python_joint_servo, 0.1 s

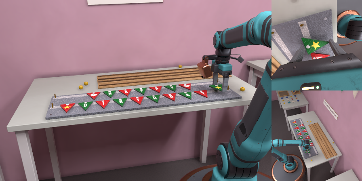R joints 23 -29 135 0 74 -101, 329 -115 50, 0 0 -100, -98 22 0, 82. Camera -554 694 499, 86 -36 -38, -39 -92 -3
arm.servo_j([0.407, -0.506, 2.358, 0.001, 1.288, -1.756])
arm.gripper.move(0.082)

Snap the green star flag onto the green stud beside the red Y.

arm.servo_j([0.409, -0.505, 2.361, -0.003, 1.285, -1.758])
arm.gripper.move(0.072)
